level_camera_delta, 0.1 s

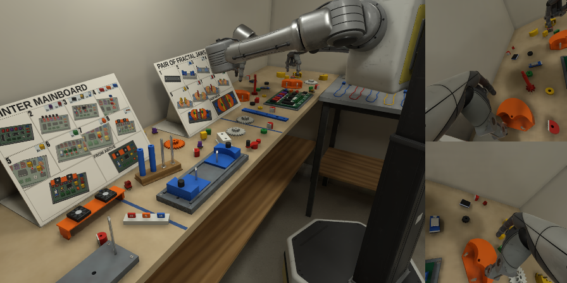R 439 447 1750, 0 100 -1, -37 1 93, 47, tips 11 7 134, 16 95 136, 7 47 80, -11 44 71. L 126 415 1531, 1 100 -1, 20 -2 -98, 48, tips 11 -7 134, 16 -95 135, 7 -47 80, -11 -44 71. Base. Camera 533, 0 45 89, 100 0 0

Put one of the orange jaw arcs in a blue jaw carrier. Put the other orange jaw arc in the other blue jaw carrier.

R500508501500500500500t500500500i500500500m500500500r500500499 L503531517502497501500t501500500i500500500m500500500r500500500 B500500500
